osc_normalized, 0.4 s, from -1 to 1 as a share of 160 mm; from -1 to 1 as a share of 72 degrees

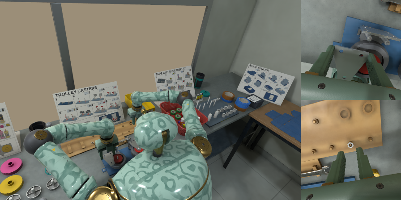R 588 -179 80, 1 0 -100, -1 -100 0, 22. L 422 94 88, -1 1 -100, 0 -100 -1, 59. Base. Camera -184 315 926, 64 -50 -58, -55 -83 10

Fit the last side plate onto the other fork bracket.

[0.000, 0.000, 0.000, 0.000, 0.000, 0.000, 0.60, 0.043, -0.085, -0.005, 0.000, 0.000, 0.000, 0.11, 0.000, 0.000, 0.000]
